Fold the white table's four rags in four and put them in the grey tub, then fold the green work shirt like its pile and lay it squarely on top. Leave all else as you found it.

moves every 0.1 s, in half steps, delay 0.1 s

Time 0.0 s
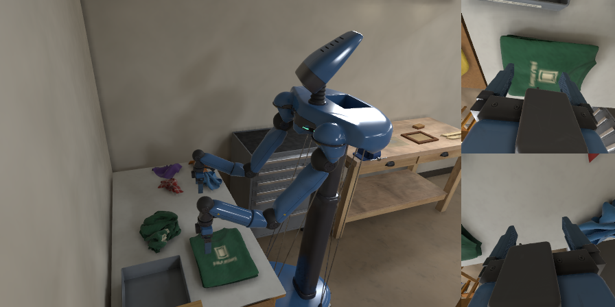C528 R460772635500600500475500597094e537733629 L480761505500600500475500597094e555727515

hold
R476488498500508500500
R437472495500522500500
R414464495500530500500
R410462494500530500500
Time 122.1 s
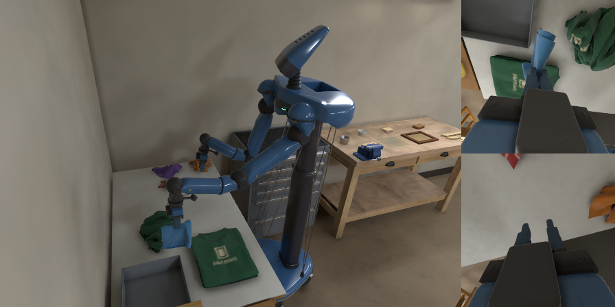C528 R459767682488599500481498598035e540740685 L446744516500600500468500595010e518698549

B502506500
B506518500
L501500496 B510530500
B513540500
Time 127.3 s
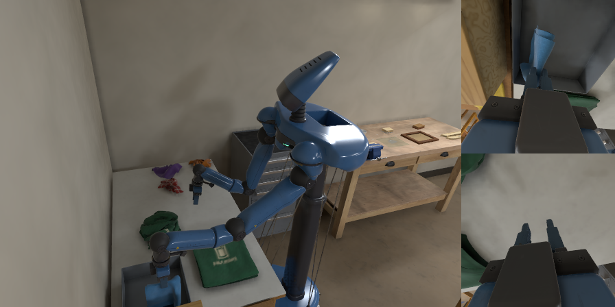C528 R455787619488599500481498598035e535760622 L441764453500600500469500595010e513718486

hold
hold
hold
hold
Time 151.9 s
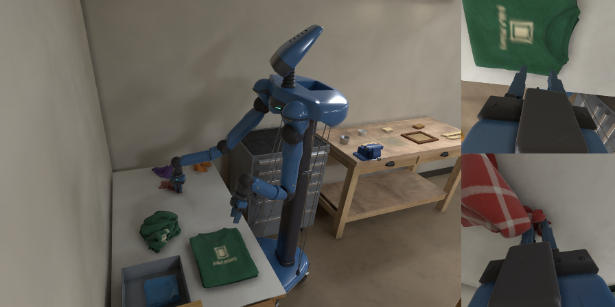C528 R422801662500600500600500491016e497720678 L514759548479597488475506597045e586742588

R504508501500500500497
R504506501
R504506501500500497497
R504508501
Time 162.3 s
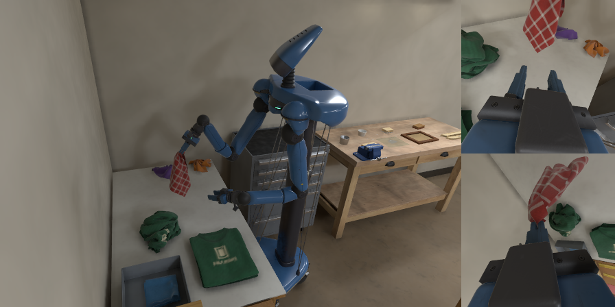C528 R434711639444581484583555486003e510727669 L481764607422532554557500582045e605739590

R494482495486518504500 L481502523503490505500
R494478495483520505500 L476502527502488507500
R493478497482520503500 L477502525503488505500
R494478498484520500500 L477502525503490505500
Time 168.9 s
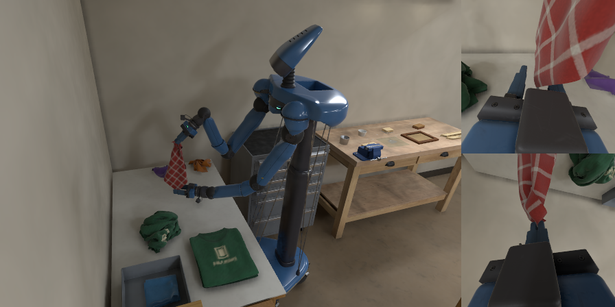C528 R428693635432570480553528420003e503721664 L422773632401502517517500599045e547734599

L500500500500500500460
L500498500500500500460
hold
hold
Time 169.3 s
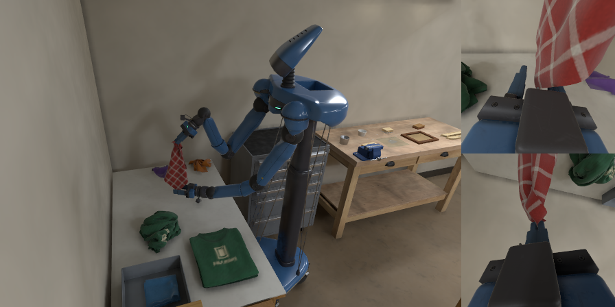C528 R428693635432570480553528420003e503721664 L422772632401502517517500599039e547734599

L500500500500500500468
hold
hold
hold
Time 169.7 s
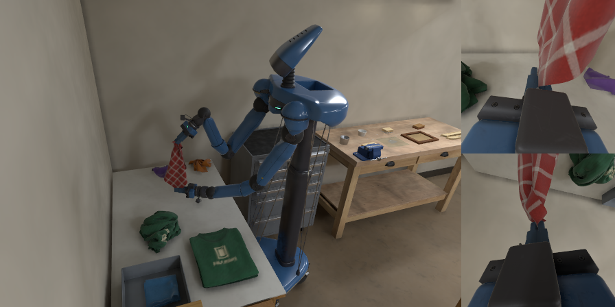C528 R428693635432570480553528420003e503721664 L422773632401502517517500599006e547734599

hold
hold
hold
hold
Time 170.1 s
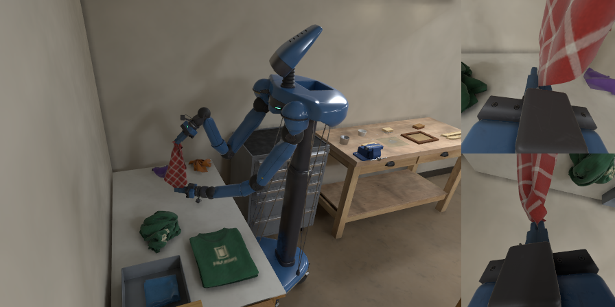C528 R428693635432570480553528420003e503721664 L422773632401502517517500599006e547734599

hold
hold
hold
hold
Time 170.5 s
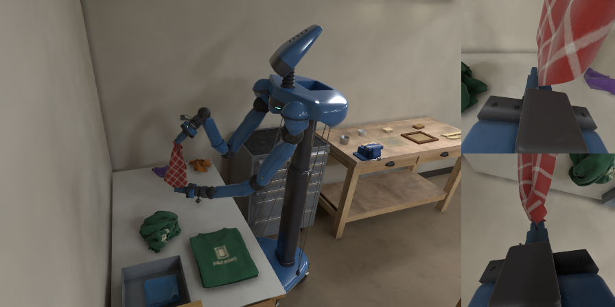C528 R428693635432570480553528420003e503721664 L422773632401502517517500599006e547734599

hold
hold
hold
hold
hold
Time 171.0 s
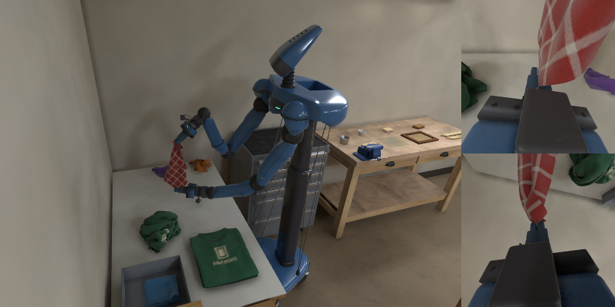C528 R428693635432570480553528420003e503721664 L422773632401502517517500599006e547734599

hold
hold
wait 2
R499502507504496501500 L502498491499494494500
R499506514508492499500 L504498488500490487500
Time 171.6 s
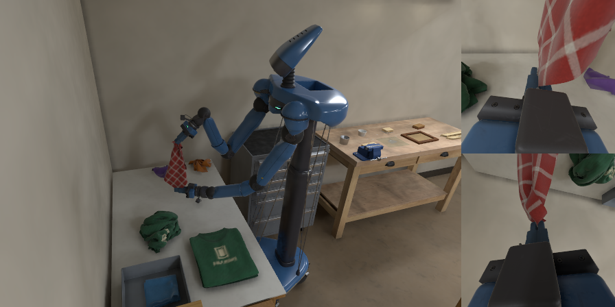C528 R428693635432570480553528420003e503721664 L422773632401502517517500599006e547734599

R499506517508492499500 L506498489501488486500
R499504517510492500500 L506494489500488487500
R499506517510492500500 L505494491499490486500
R498508519510492500500 L504496488500488484500
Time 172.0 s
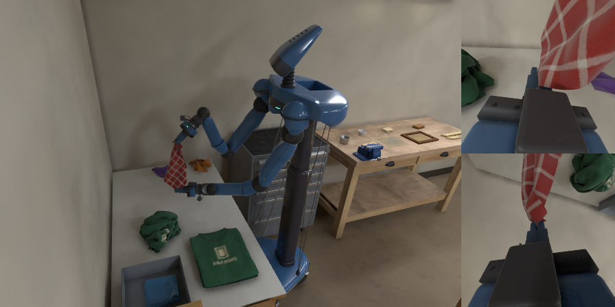C528 R428694638433572480558534426003e503722666 L423772630401511508508498600006e551736598

R498508519511490499500 L504494488500486484500
R498510522513488500500 L507492485499484482500
R498514524514486501500 L509490482500482477500
R499516530516486503500 L511488480500480474500
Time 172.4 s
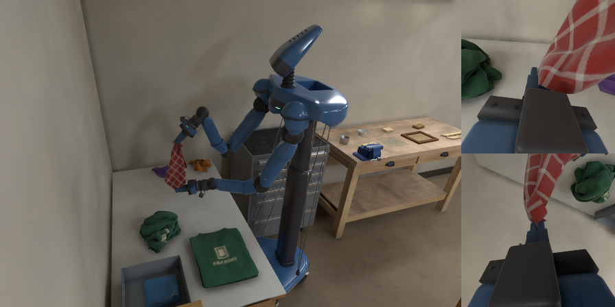C528 R427697643435574482563540434003e503722669 L424770627403524499498498600006e553736598

R499516530515486507500 L512486482500480474500
R499516530515484504500 L511484483501486473500
R500518531516484500500 L511482483500492472500
R502522532518482497500 L511478483500500472500
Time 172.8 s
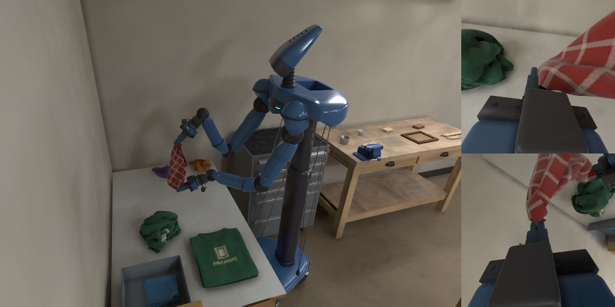C528 R427700649435574483569549446003e505725673 L427767623410542487485499599006e552736599

R504524534518482497500 L513474484500510472500
R505524538516482500500 L513470484500516472500
R507526539514482501500 L515468484500516472500
R509528540516482500500 L515464484500516472500
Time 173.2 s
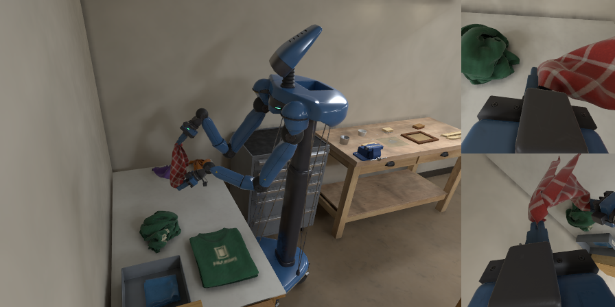C528 R427706657438577484576554463003e507727678 L429762619421561491491502600006e551736597

R510530539517482495500 L516462487500516472500
R509530533517480495500 L513462487500516472500
R509532530518482494500 L511464486501514470500
R508530525518482494500 L512464489501514470500
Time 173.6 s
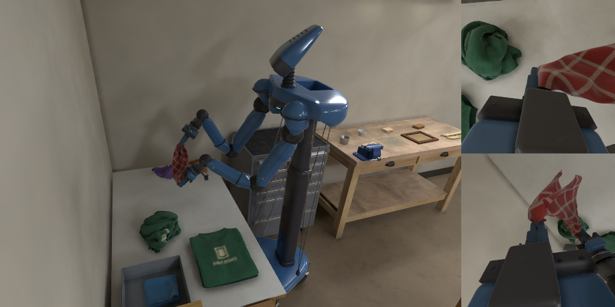C528 R429712665442580484581556481003e510730683 L433754616435576501504502600006e544733596

R509530518517482495500 L512464489500516472500
R508530509514480496500 L509466489492518478500
R507528503510480498500 L506468489484520487500
R509528502507480495500 L503468490479522491500
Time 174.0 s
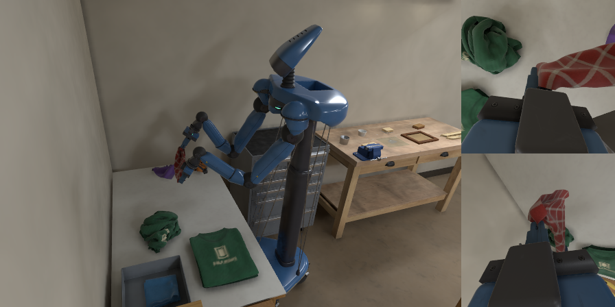C528 R431719669447584486585553500003e513732684 L435746614452588506517502599006e535728596

R510530500508480491500 L503468490478522492500
R508530499506480492500 L503468493477522494500
R508530499505480497500 L502468491477522494500
R508530499507478495500 L502468491477522494500
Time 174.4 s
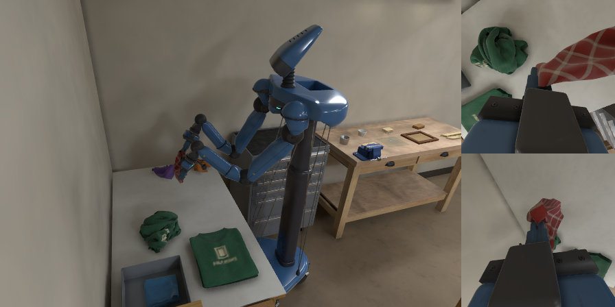C528 R433726669454587483586549515003e515733686 L436739612458591499534516593006e529724597

R508530499506478492500 L502468491478522495500
R508530499505480494500 L502470491479522494500
R507530498505480497500 L502470491478522492500
R505530497504480498500 L502470491477524494500
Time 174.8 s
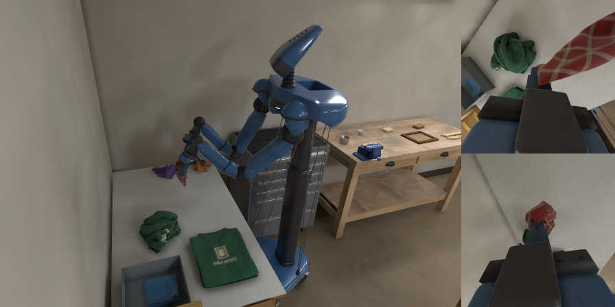C528 R434733669460590480584544531003e517734687 L436732610461592491550529582006e525721600

R507528495504480498500 L501468493477524494500
R507530495506478499500 L501470493477522494500
R507530495506478499500 L501470493477522494500
R508530493504480498500 L498470493477522494500
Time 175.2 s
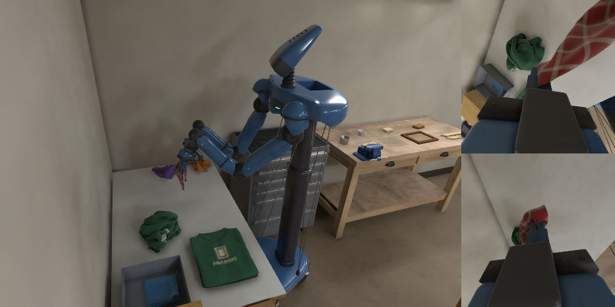C528 R435740668465591477578542546003e520735687 L437726608463591482565539565006e522717602

R508530493504480498500 L498472493478522495500
R506532492504478498500 L498472493478522498500
R506532489506478499500 L497472495479522501500
R506530489506480499500 L497472495477522500500
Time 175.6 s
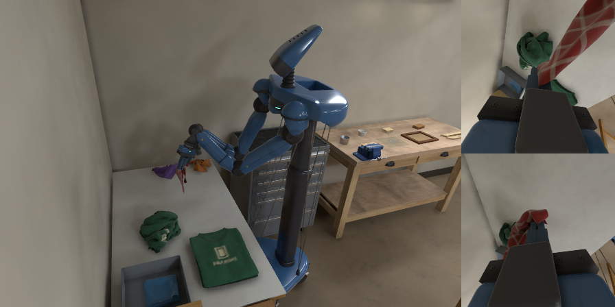C528 R437747667470592475570539559003e522736687 L436719607463589472576546545006e520715605

R506532489504480498500 L497472495477522497500
R507532488504480498500 L495474496476522491500
R507530488506480499500 L495476496477522487500
R503518493503488500500 L498484496485514490500
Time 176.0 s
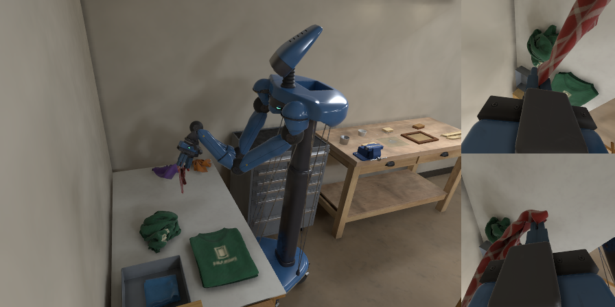C528 R438754664475593474560536571003e523736687 L435713606460584464584550523006e519713607

R503506497500496500500
R501500498
hold
hold
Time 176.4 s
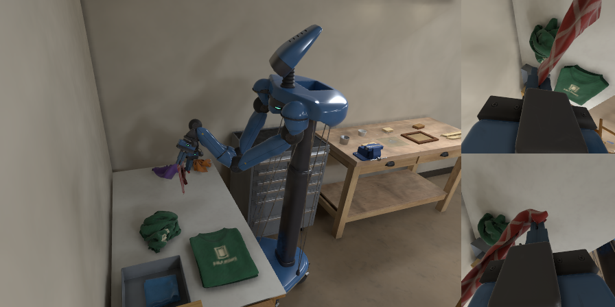C528 R439757663476593474556535575003e524737687 L435711605461583461587547515006e517711608

hold
R500500500500500500540
R500500500500500500540
R502500501500500500540
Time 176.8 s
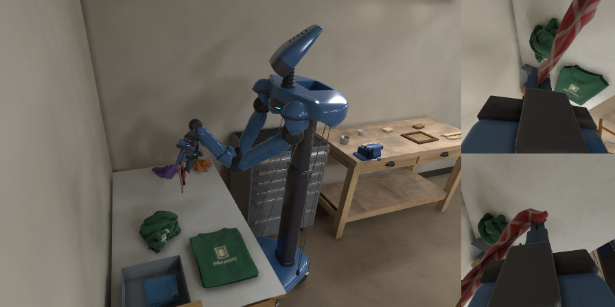C528 R439757663476593474556536575003e524737687 L435711605461583461587547515006e518711608

R502500501500500500540
R500500500500500500540
R500498500
hold
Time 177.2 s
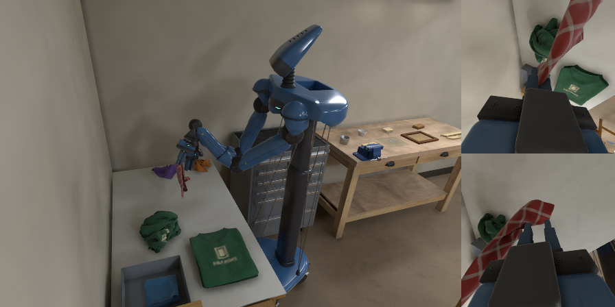C528 R439757663476593473556536574034e524737687 L435711605461583461587547515006e518711608

hold
hold
hold
hold
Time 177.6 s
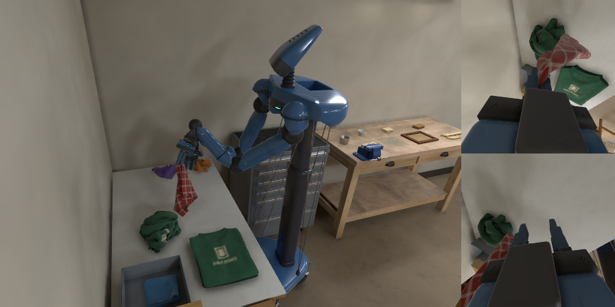C528 R439757663476593473556536575045e524737687 L435711605461583461587547515006e518711608

hold
hold
hold
hold
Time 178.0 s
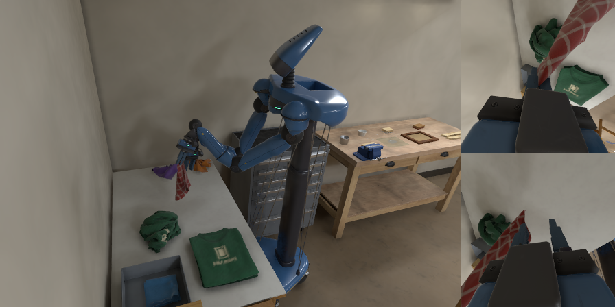C528 R439757663476593473556536575045e524737687 L435711605461583461587547515006e518711608

R508494506503486505500
R515490510508472512500
R518490509510468513500
R517490508508468512500
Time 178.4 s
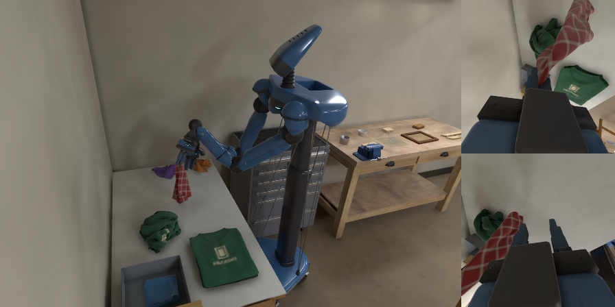C528 R440756664475593474547535581045e526737687 L435712605461583461587547515006e517711608

R517492508507468513500
R513494506507468513500
R510496503503472518500
R510498500498476524500
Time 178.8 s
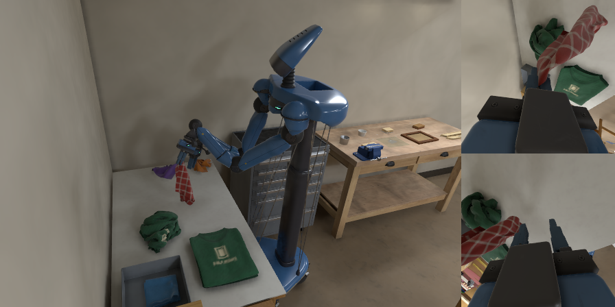C528 R444754666472592473522534592045e530739688 L435711605461583461587547515006e518711608

R511498499497478526500
R513496497497476526500
R511498496496476527500
R509500495494478526500
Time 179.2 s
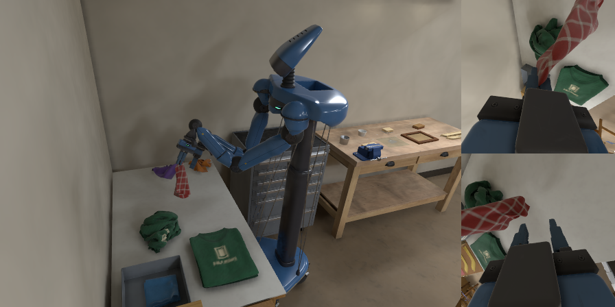C528 R446753666461585465497537593045e539741690 L435711605461583461587547515006e517711608

R511500493495478525500
R512502492497476526500
R512502492497476526500
R513502490496476527500
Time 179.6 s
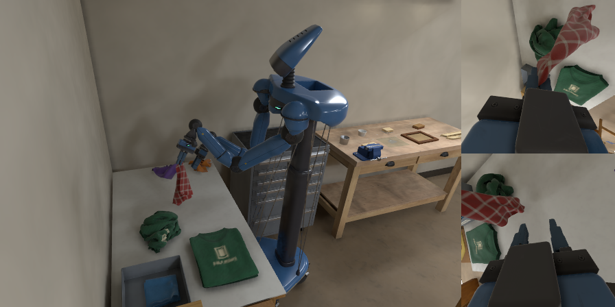C528 R448754664452575455473537589045e549742690 L435711605461583461587547515006e518711608

R512504489496476527500
R513506487495476525500
R513506487495478525500
R513506484496478527500
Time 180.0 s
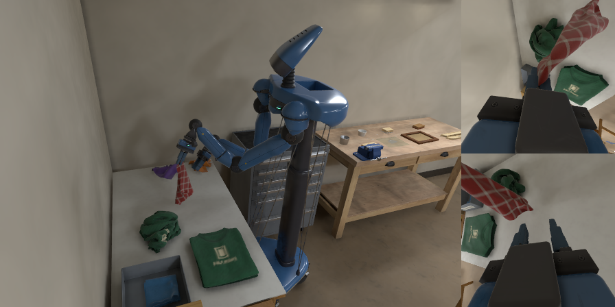C528 R451754662448563443450532581045e557742690 L435711605461583461587547515006e518711608

R514508483497476526500
R514510483495476525500
R514510480494476526500
R514512480496476527500
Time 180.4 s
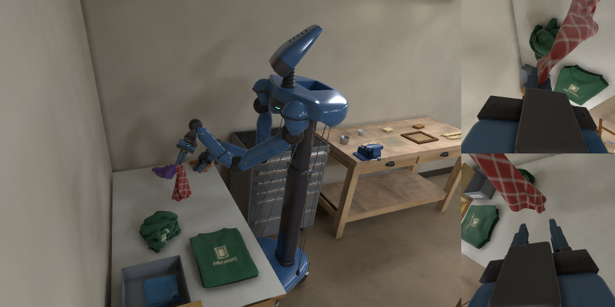C528 R454756658447551432431522569045e562742690 L435711605461583461587547515006e518711608

R514514480497476526500
R515514479497476526500
R515516476497476526500
R513516477497478523500
